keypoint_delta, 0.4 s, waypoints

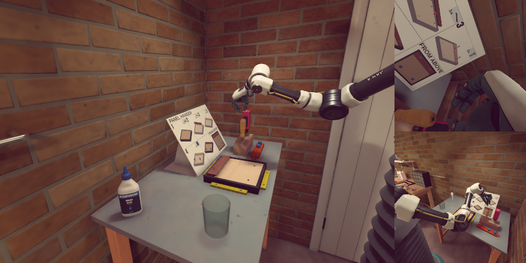R 228 193 995, 25 86 45, -86 -2 51, 15, tips 15 32 124, 24 62 125, 7 62 125, -10 40 66, -21 39 59. Base. Camera 448, -1 30 95, 100 4 0

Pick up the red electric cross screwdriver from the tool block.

R521506526504491515502492512t500499500i500500500m500500500l500500500 B500500500
